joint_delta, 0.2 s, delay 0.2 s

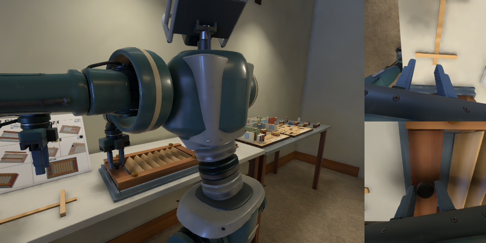R joints 68 -8 -84 78 -113 94 80, 379 132 77, 0 0 -100, 8 -100 0, 35. L joints 83 88 -85 126 -92 88 -71, 330 370 162, 0 0 -100, 95 -32 0, 37. Torso joints 426. Base. Camera -291 403 388, 70 -69 -19, -70 -71 0

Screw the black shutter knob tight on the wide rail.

R543501455497553461012500 B500500500
